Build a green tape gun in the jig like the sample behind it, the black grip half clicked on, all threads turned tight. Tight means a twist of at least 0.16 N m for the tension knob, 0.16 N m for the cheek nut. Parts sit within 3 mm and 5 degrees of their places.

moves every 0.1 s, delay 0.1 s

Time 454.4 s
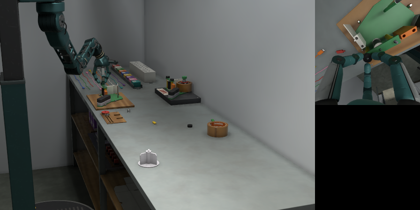C516 R416662936500600500441500419026t500479652i519511652m482510652e389625862

R500500500500489500500m499501500
hold
hold
R500501499t500502500i498499500m502499500
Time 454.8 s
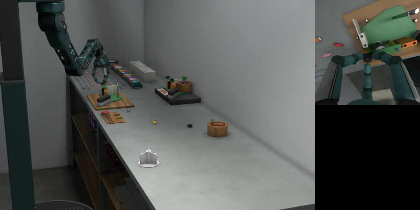C516 R416662936500600500449500414027t500479652i519511652m481511652e389626861

R501501499t500504500i496498500m504498500
hold
R501500501500503500500t500499500i496498500m504498500
R500500501500517500500t500501500i499499500m501499500
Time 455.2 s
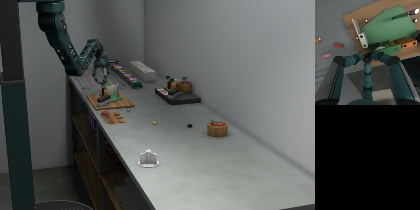C516 R416662936500600500448500415022t500481652i517510653m484509653e389626861

R500500501500534500500t500504498i495497497m505497497
R500500500500547500500t500508497i491495495m509495495
R501499500499555500500t500506498i492496496m508496496
R501499500499559500500t500507497i492496496
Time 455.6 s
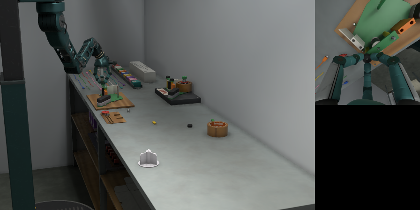C516 R416662936499600500408499460019t500481652i515509652m485509652e387621867

R501499499500559500500t500508497i492495496m509495496
R500499498500559500500i490494495m510494495
R501499498500557500500
R501499499499549499500
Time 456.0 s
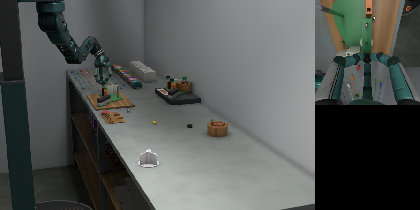C516 R416662936499600500409499542019t500482652i515508652m485509652e388608878

R501500500499539500500i491495495
R500501500500531500500
R500500500500519500500
hold
